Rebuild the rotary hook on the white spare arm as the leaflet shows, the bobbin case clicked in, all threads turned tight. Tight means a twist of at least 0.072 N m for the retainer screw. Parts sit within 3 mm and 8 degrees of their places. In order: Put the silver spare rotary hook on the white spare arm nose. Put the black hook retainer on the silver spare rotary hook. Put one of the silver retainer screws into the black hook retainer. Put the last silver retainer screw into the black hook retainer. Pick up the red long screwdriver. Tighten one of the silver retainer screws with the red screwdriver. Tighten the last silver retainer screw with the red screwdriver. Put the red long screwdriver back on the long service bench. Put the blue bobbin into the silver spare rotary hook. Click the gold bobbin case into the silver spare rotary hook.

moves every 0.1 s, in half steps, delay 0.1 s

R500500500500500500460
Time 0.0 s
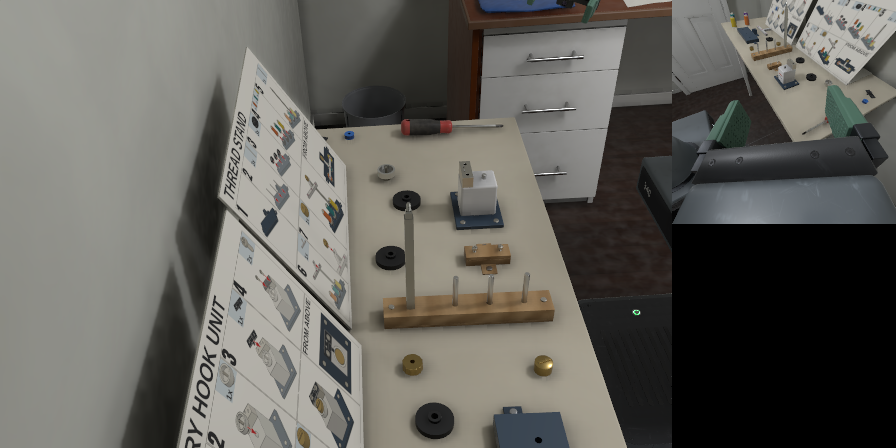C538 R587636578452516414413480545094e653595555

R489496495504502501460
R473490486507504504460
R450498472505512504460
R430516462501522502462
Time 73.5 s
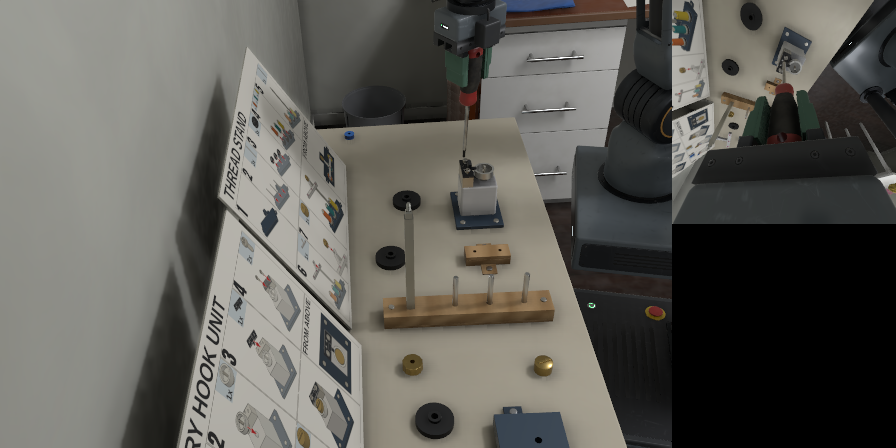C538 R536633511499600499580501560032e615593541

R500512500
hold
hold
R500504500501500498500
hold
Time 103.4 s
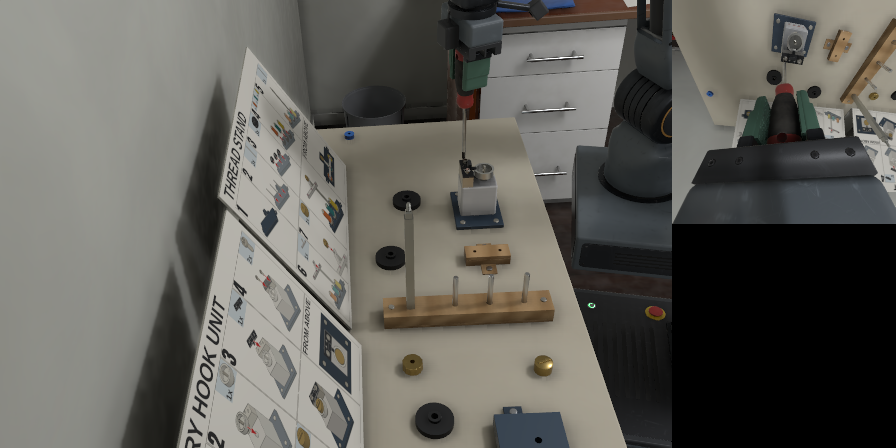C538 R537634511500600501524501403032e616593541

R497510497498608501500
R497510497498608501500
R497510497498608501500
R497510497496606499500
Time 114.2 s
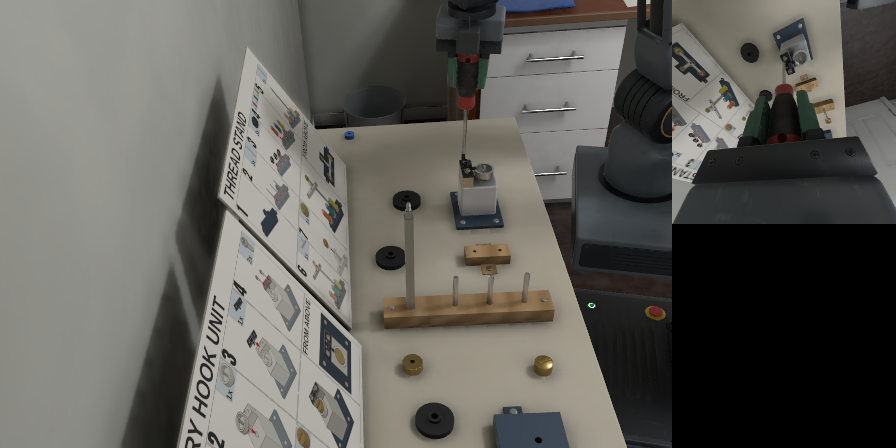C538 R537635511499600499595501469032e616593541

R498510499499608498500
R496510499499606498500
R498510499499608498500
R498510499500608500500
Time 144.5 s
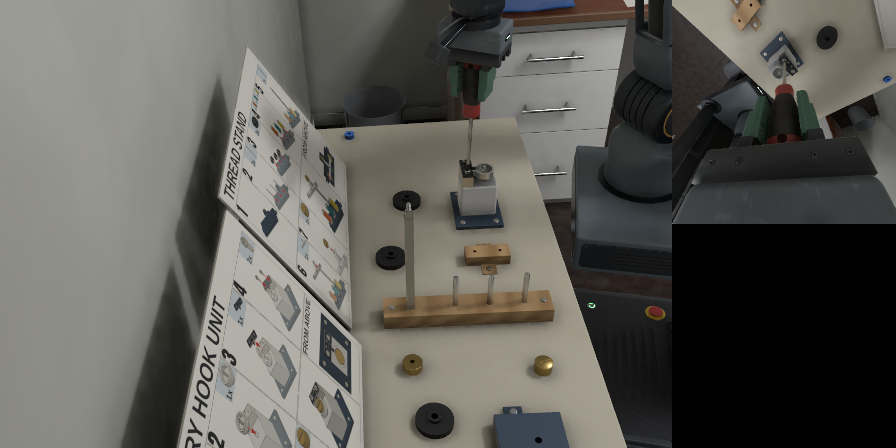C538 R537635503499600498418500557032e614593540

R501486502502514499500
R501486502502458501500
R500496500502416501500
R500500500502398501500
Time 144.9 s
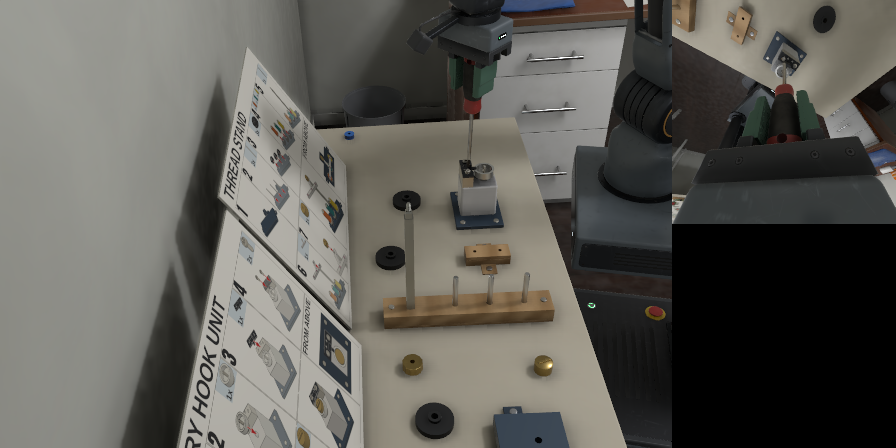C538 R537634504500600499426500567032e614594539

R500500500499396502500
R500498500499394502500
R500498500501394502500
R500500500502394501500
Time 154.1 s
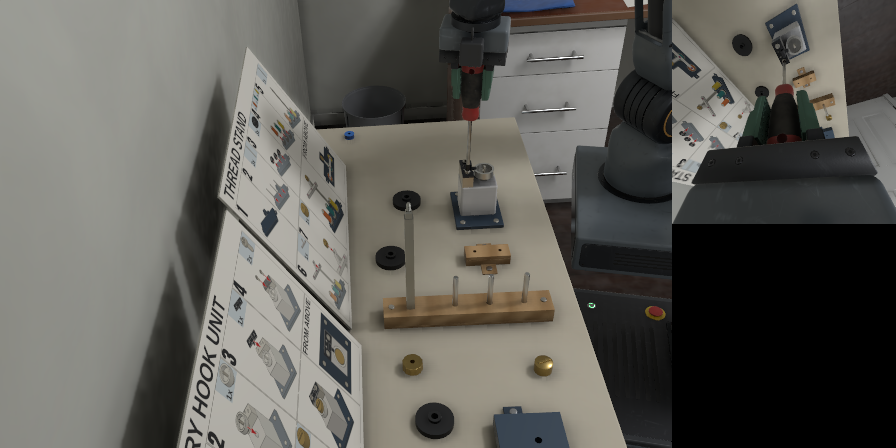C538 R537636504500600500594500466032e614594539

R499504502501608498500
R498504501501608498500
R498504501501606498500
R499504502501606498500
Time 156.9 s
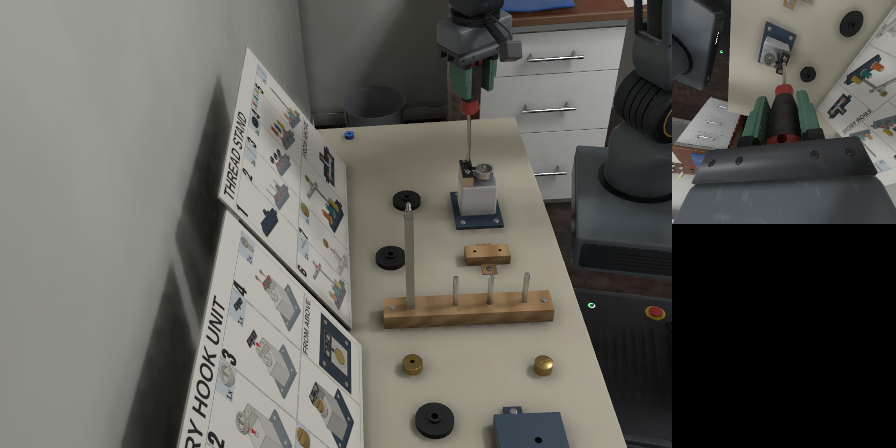C538 R537634504501600500420500441032e614594539

R499498502501396502500
R499500502501394502500
R500500500502394501500
R500500500502396501500
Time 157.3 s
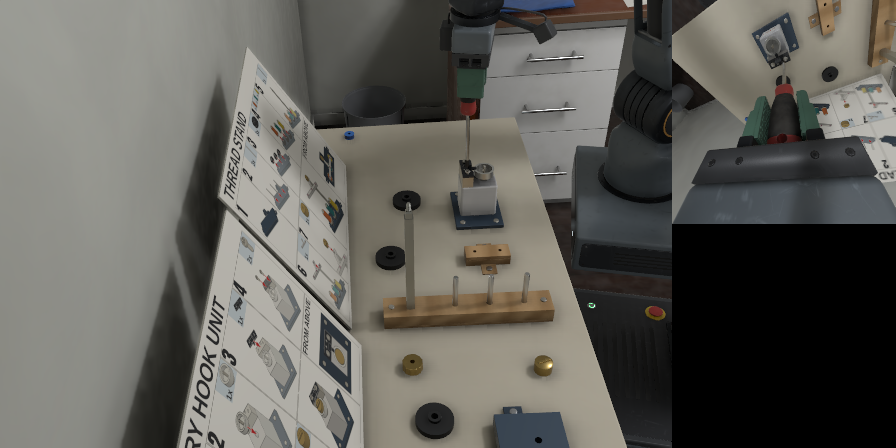C538 R537634504500600500487500401032e614594539

R500500500500394500500
R500498500499394502500
R500498500501396502500
R500500500501394502500
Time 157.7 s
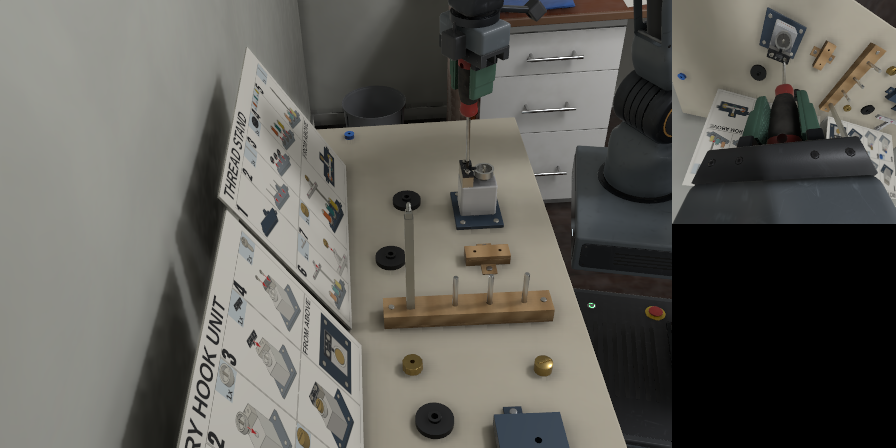C538 R537634504500600500561500421032e614594539

R500500500502394501500
R500500500502394501500
R500500500500394500500
R500500500500396500500
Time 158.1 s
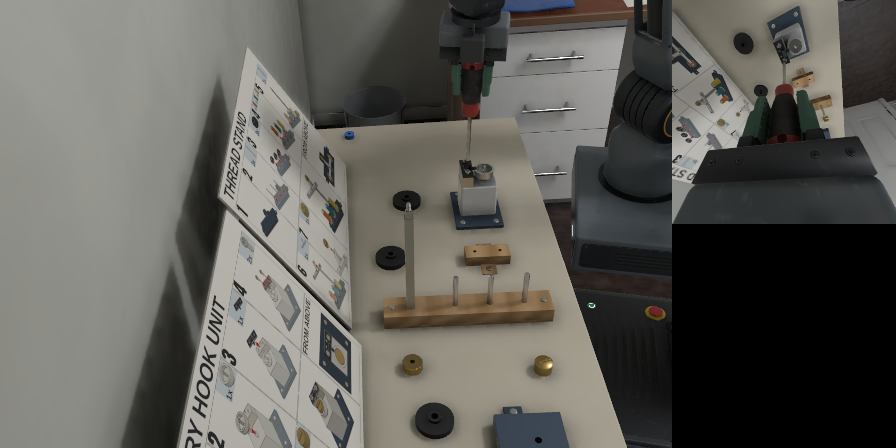C538 R537634504500600501599500489032e614594539

R500498500501396502500
R500500500501402502500
R500508500500440500500
R500516500500478500500
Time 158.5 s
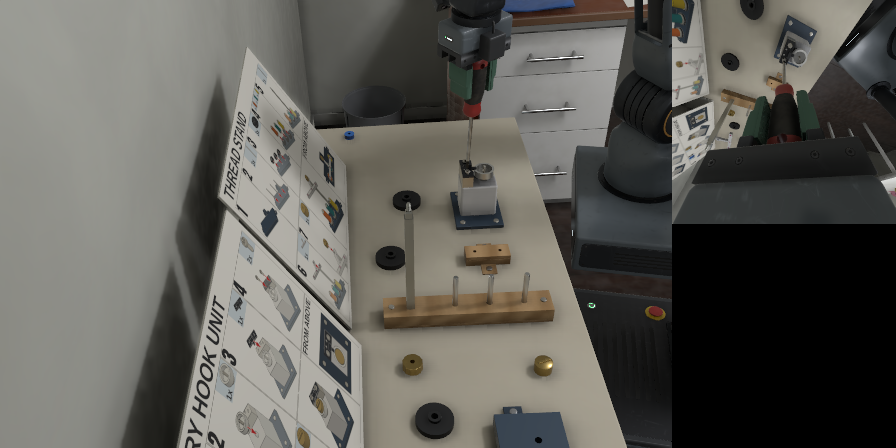C538 R537634504499600501579500562032e614594539

hold
R501504502
R499504502
hold
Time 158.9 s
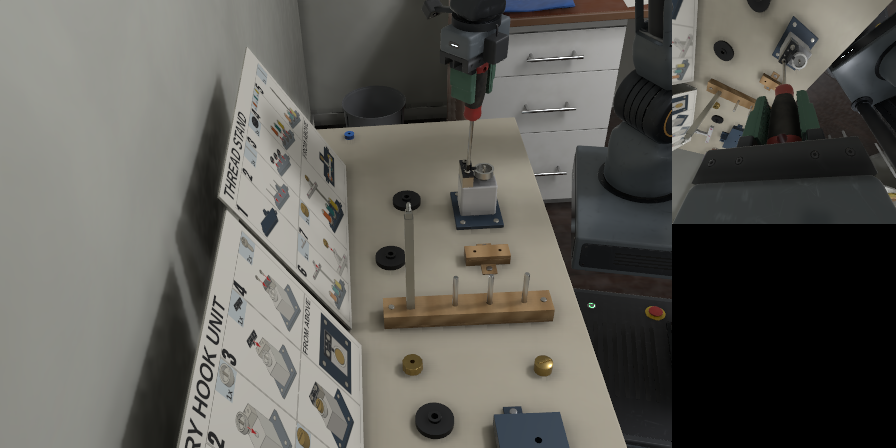C538 R537636504499600500572501569032e614593539

R499504502501508498500
R499504502501546498500
R500504500501586498500
R500504500501604498500
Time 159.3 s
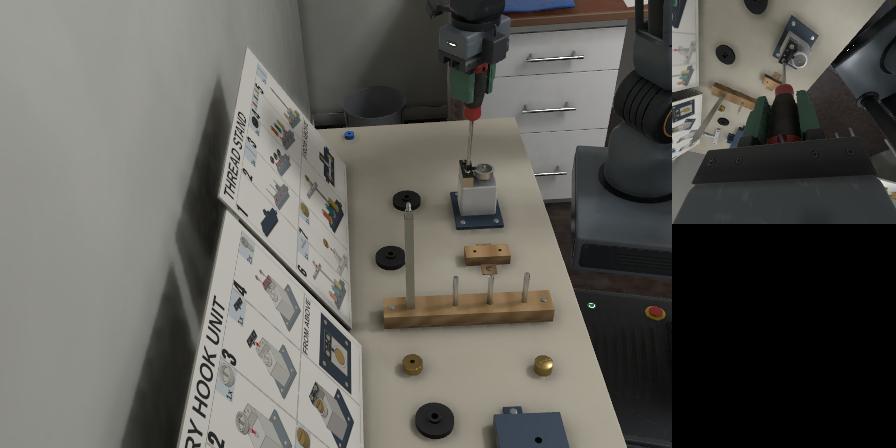C538 R537636504499600500581501559032e614594539

R499504502501606498500
R499504502501606498500
R499504502501606498500
R499504502501608498500
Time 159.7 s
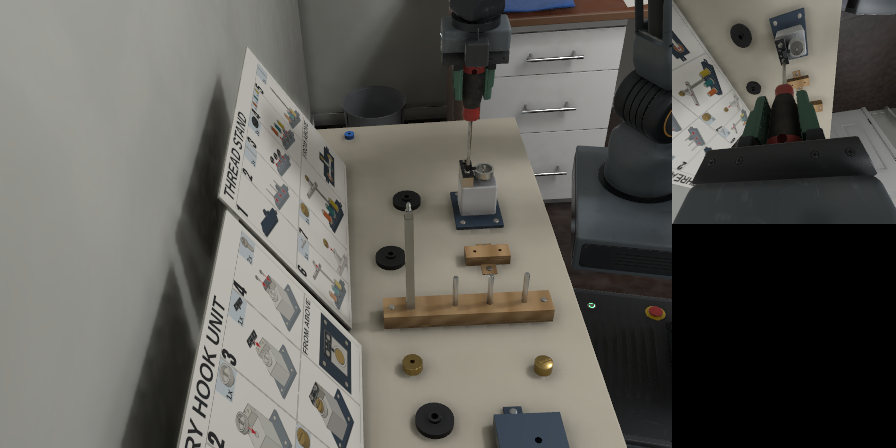C538 R537636504500600500599500485032e614594539

R498504501501606498500
R498504501501608498500
R499504502501608498500
R499504502501608498500
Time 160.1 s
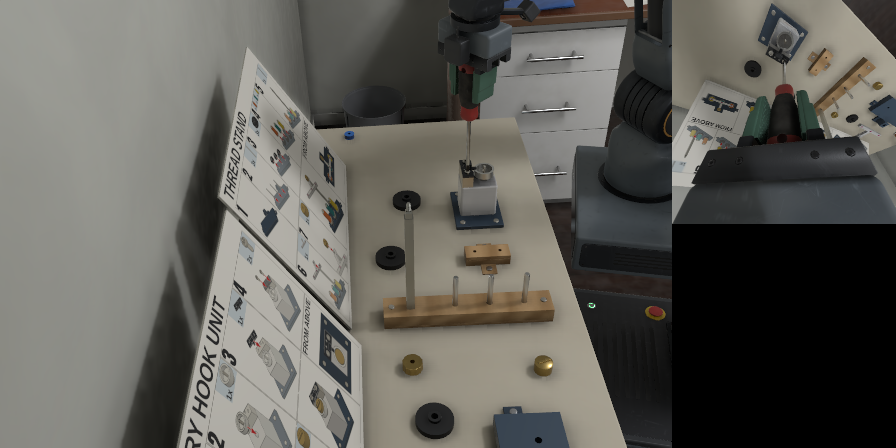C538 R537636504501600500558499419032e614594539

R499504502502606499500
R498504501502606499500
R499504502501608498500
R499504504501608498500
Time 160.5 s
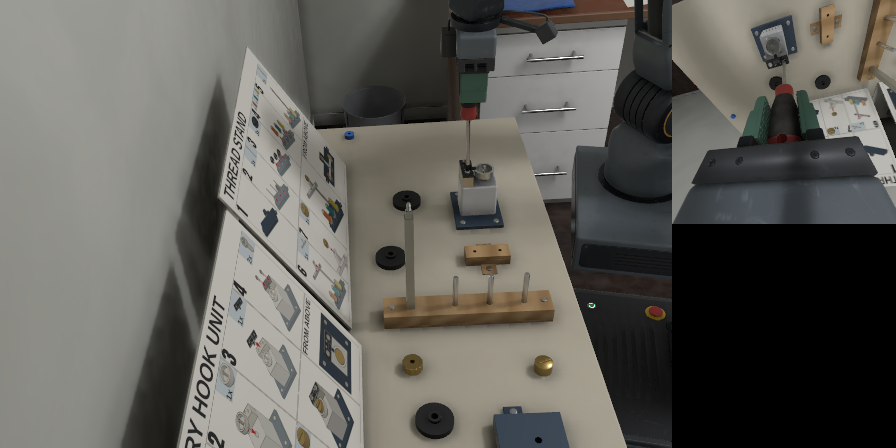C538 R537636504500600499483499401032e614594539

R499504502501608498500
R499504502503606497500
R499504502503608497500
R499504502501606498500
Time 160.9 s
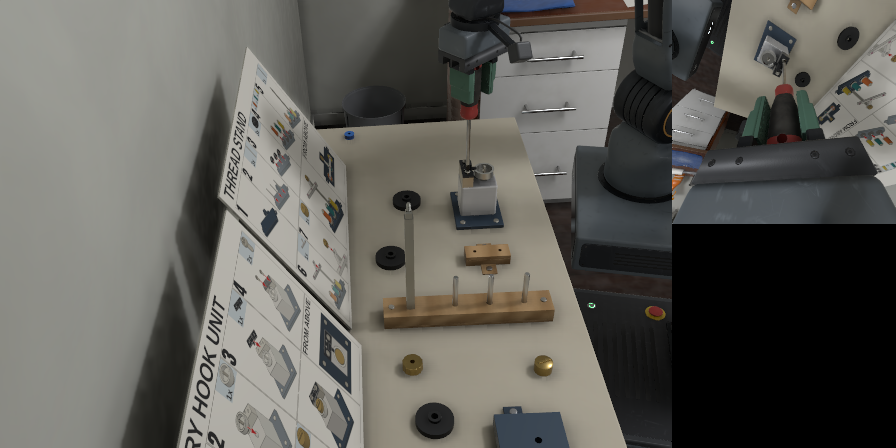C538 R537636504500600498417499444032e614594539

R499504502501608498500
R499504502501608496500
R499504502501608496500
R501504502501608498500
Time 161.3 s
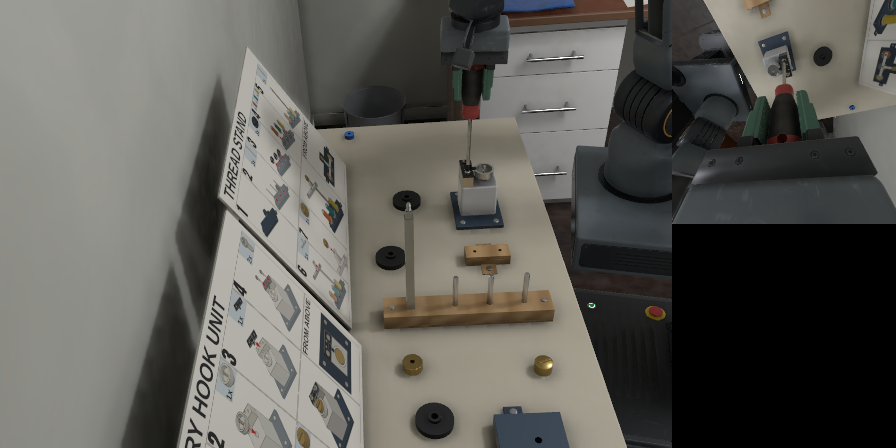C538 R537636504500600498402500520032e614594539

R501502502501600498500
R499494502501562498500
R499488502502514499500
R501488502502460499500
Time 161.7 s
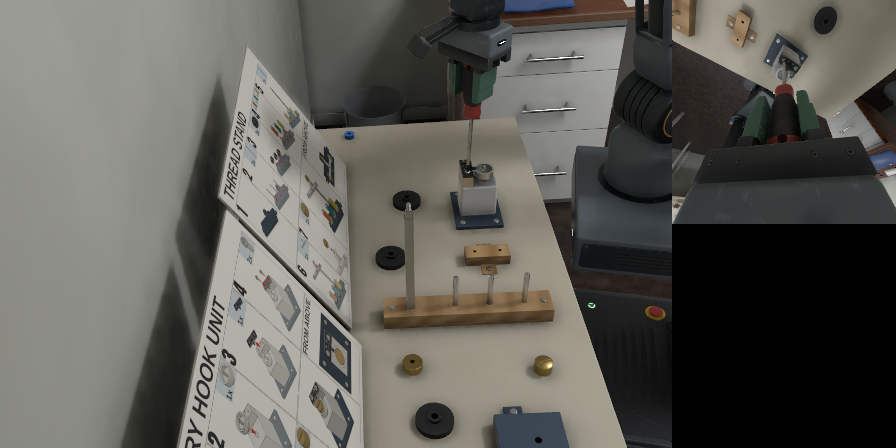C538 R537636504499600499435500576032e615594540

R500494500502418501500
R500500500499400502500
R500500500499396502500
R500500500502396501500
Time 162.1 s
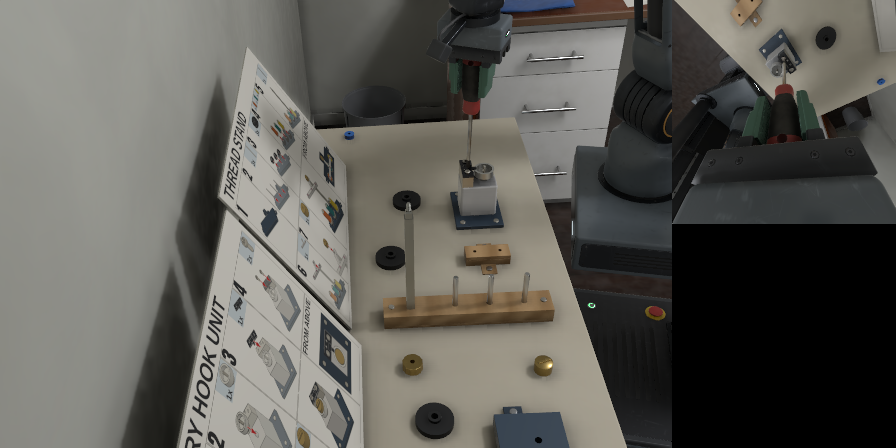C538 R537634504500600499406500534032e614594539

R500500500502396501500
R500500500500396500500
R499498502499396502500
R500500500501396502500
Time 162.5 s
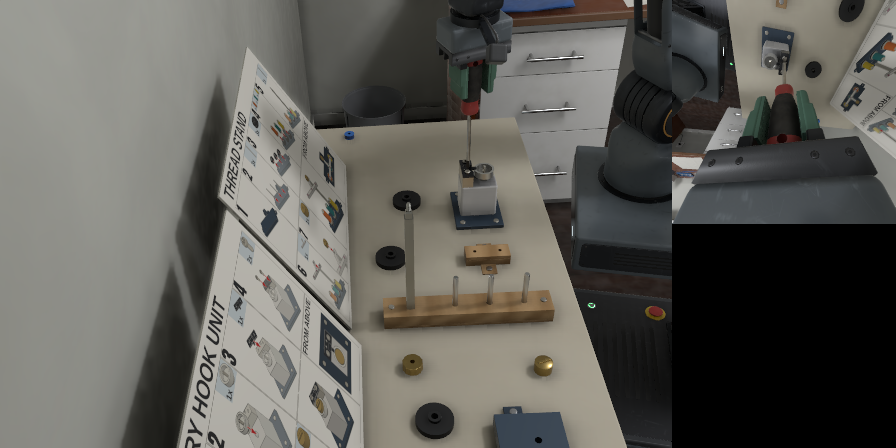C538 R537634504501600499410501457032e614594539

R502500501501394502500
R500500500502394501500
R500498500502396501500
R500500500500394500500
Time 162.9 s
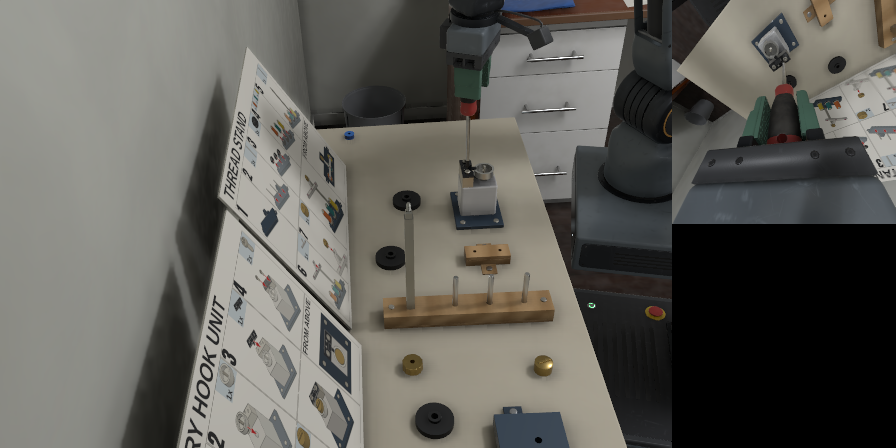C538 R537634504501600500467500406032e614594539

R500500500499394502500
R499500502501396502500
R500498500501396502500
R500498500502394501500
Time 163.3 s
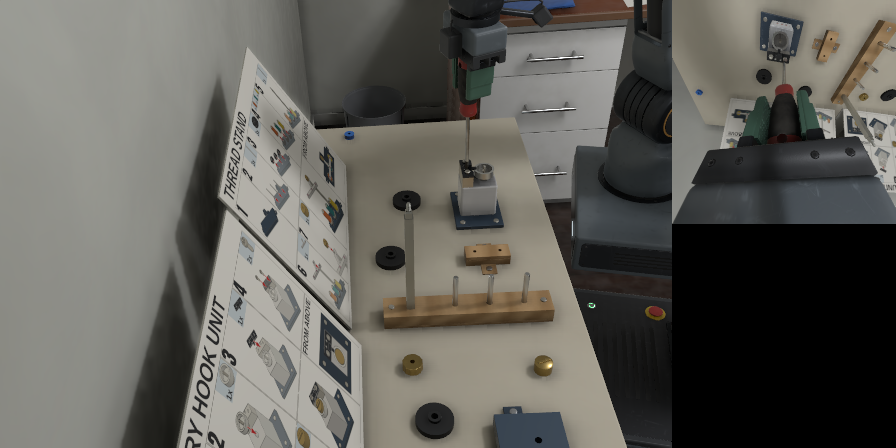C538 R537634504500600501544501410032e614594539

R500500500502396501500
R500500500500394500500
R500500500499396502500
R500500500501396502500
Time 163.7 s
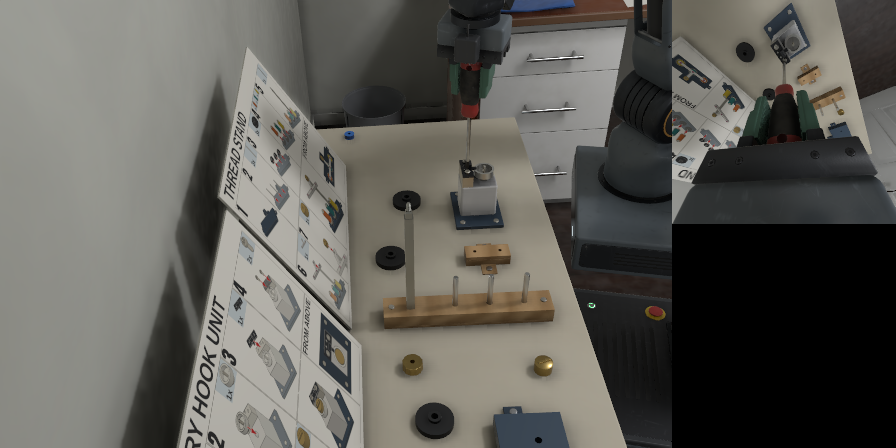C538 R537634504500600501595500470032e614594539

R500498500501396502500
R500498500502396501500
R500500500500402500500
R500510500500440500500
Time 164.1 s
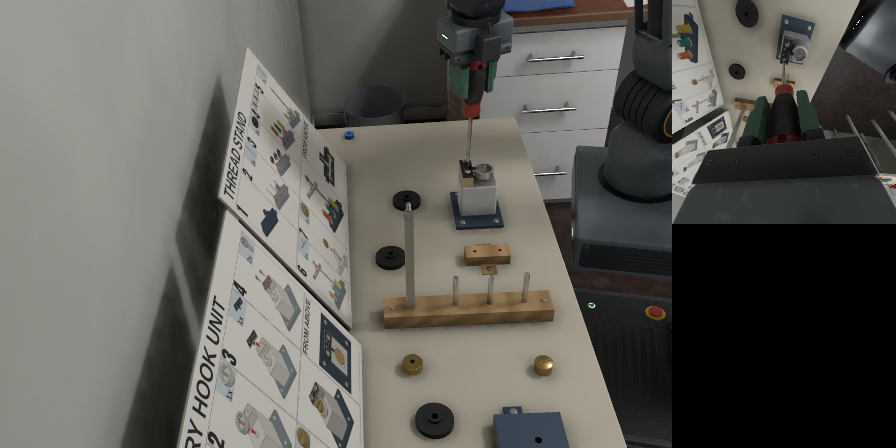C538 R537634504499600501588500547032e614594539

R499516502500478500500
R500510500
hold
hold
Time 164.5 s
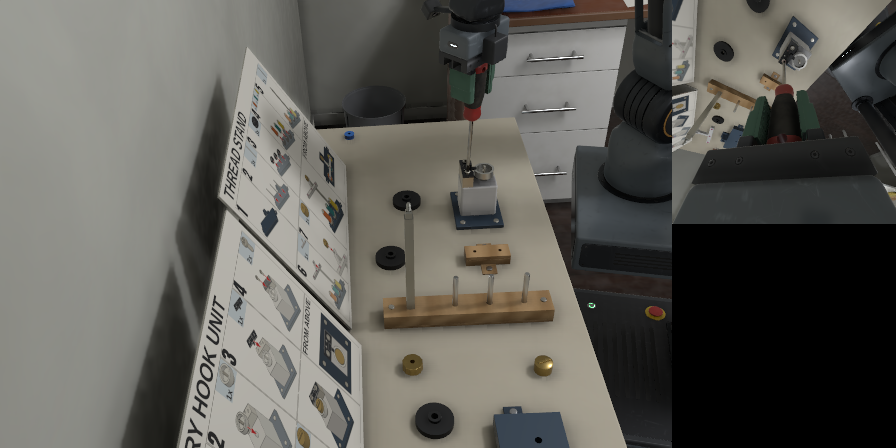C538 R537636504499600500573501569032e614594539

R500504500500544500500
R500504500501588498500
R500504500501606498500
R499504502499606498500
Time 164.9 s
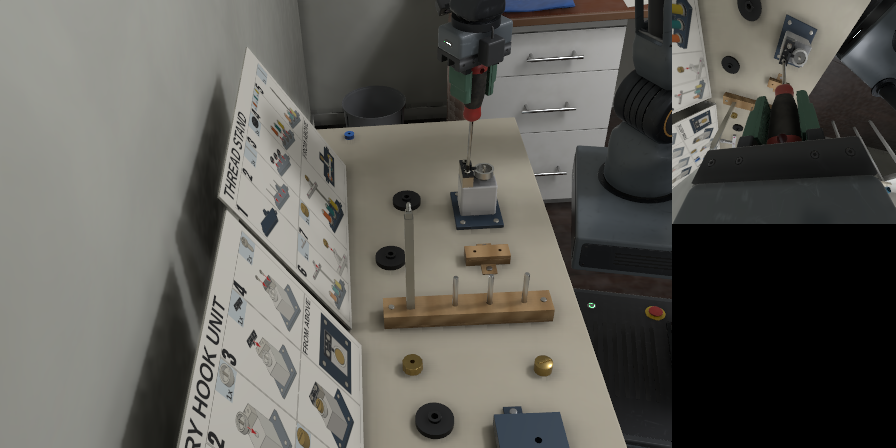C538 R537636504499600500591500543032e614594539

R499504502498608499500
R500504500501608498500
R498504499501608498500
R498504501501608498500
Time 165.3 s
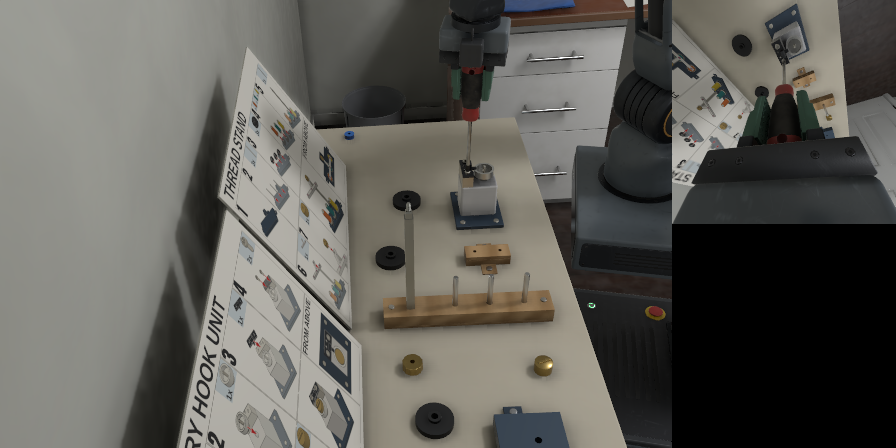C538 R537636504500600500594500466032e614594539

R499504502501606498500
R499504502501608498500
R499504502502606499500
R498504501502608499500
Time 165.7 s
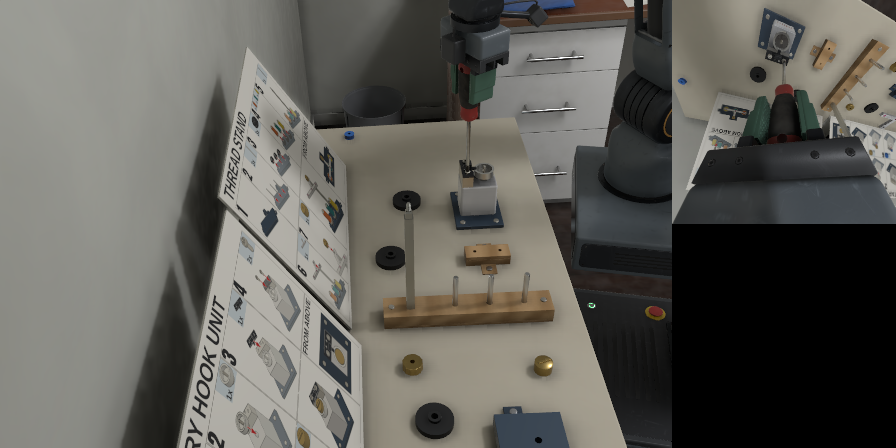C538 R537636504501600499541499409032e614594539

R499504502502606499500
R499504504501606498500
R499504504501608498500
R499504502502608499500
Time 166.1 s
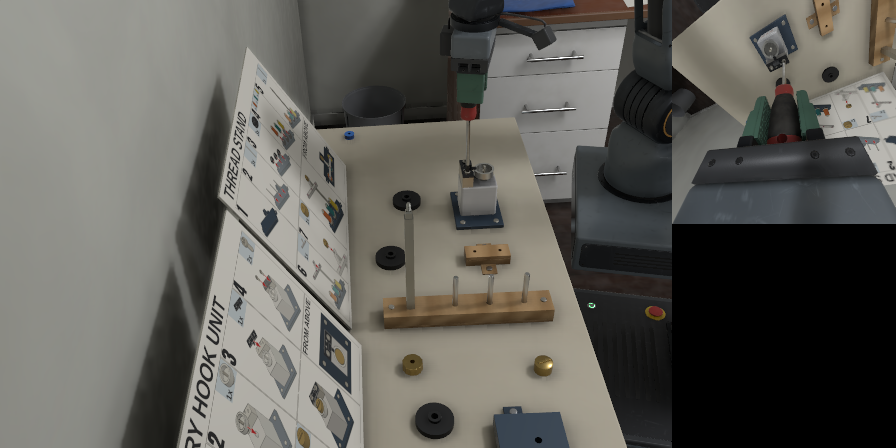C538 R537636504501600499464499407032e614594539

R499504502503606497500
R499500502500470500500
hold
hold
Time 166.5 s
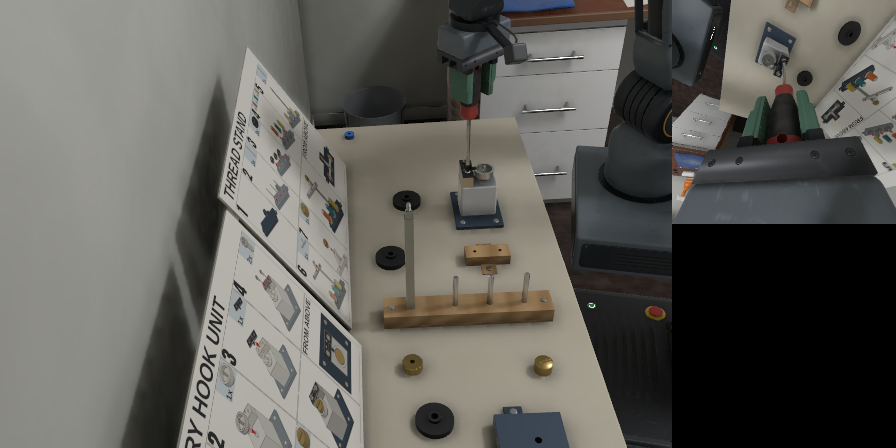C538 R537636504500600498428499431032e614594539

hold
hold
R500486500
R503474505
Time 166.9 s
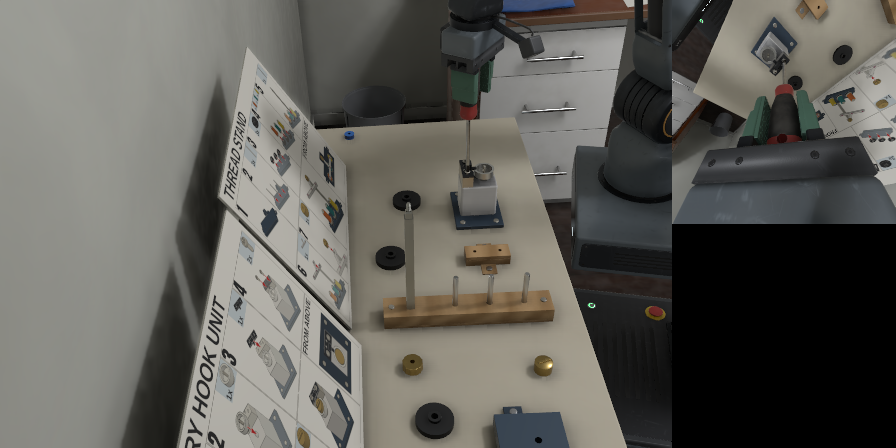C538 R537636504501600498440499420032e614594539

R513462525501496504500
R523468547501492504500
R529478569504486499500
R527492583508480494500
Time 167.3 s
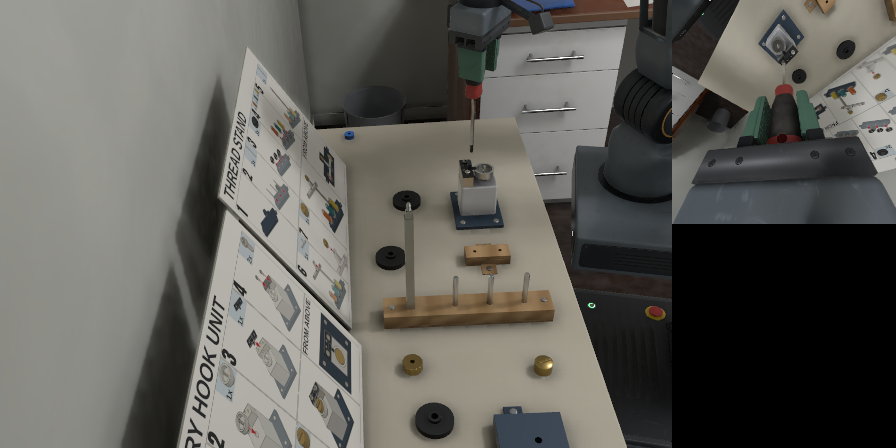C538 R541629511499600499444498417032e618593542

R521508588510474488500
R519518589512470483500
R510528591509466476500
R504536591507466469500
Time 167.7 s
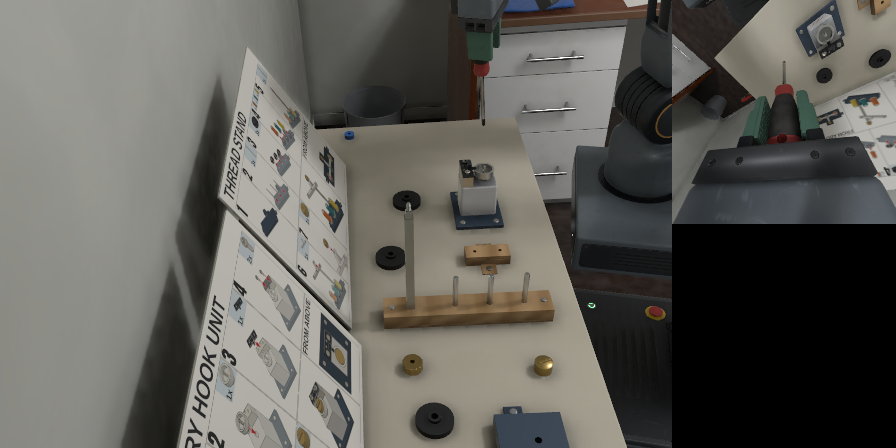C538 R546631530509599506463509408032e624592545

R496546591503468463500
R492552594500470460500
R489558591495476461500
R486564588491482462500
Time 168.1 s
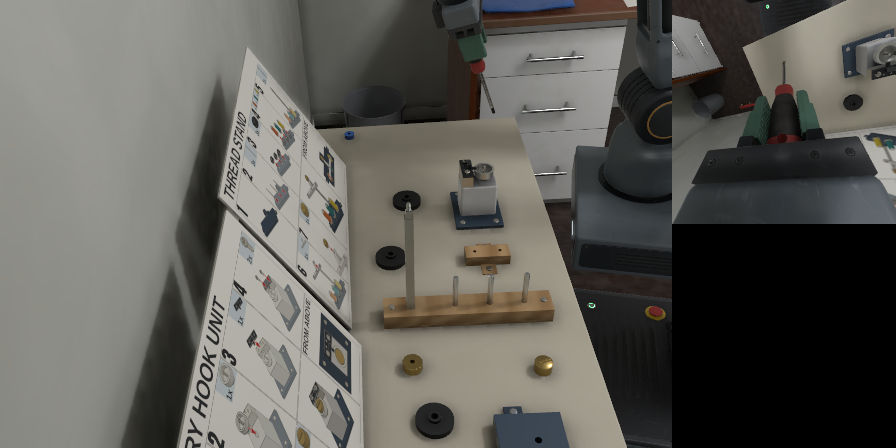C538 R545641550534593510488515402032e615593545

R485570583486488462500
R486572575486492464500
R488570561488494471500
R487566544490496476500
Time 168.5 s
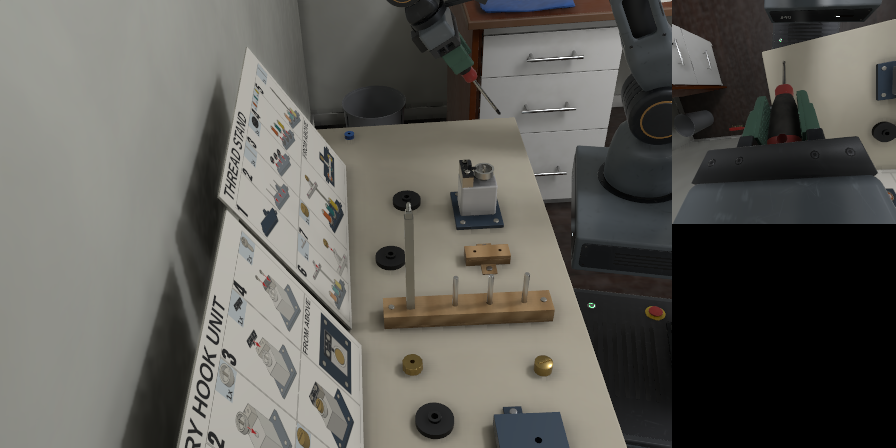C538 R543656567558582504499505400032e598598550

R488554526493498483500
R493542510495498488500
R498524501
hold
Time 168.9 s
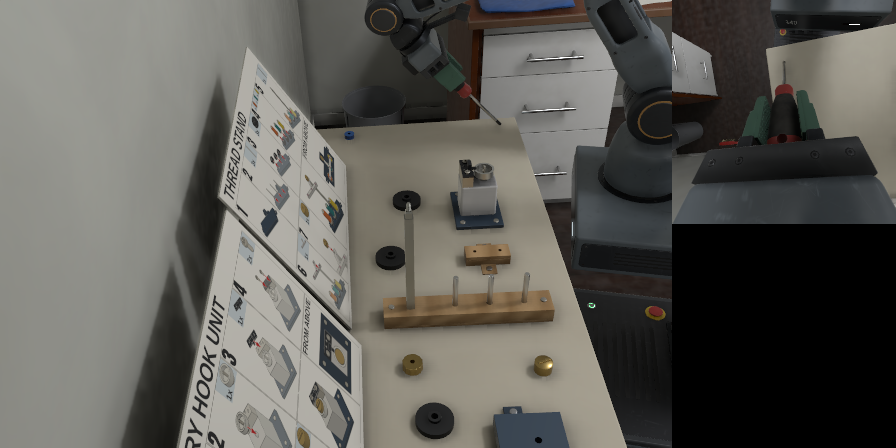C538 R541667572567574501501500400032e587604554

hold
hold
R499504502500500500506
R498510501
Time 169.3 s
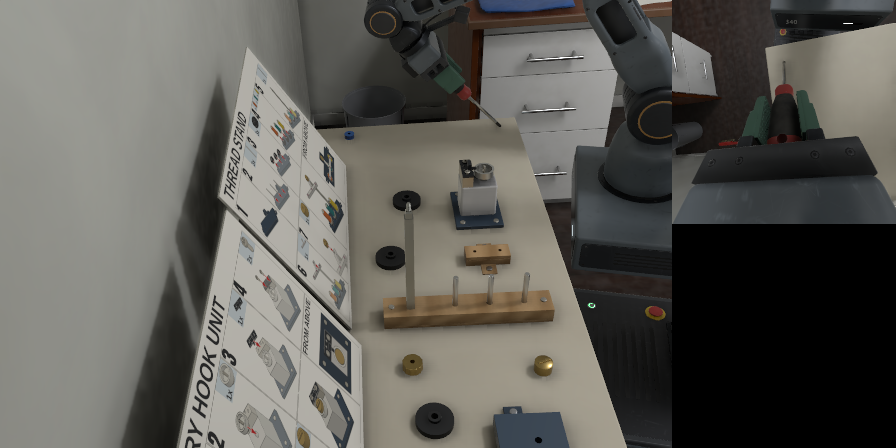C538 R541667572567575501502500400032e587604554

R487518500
R477528499
R473532498
R471534500
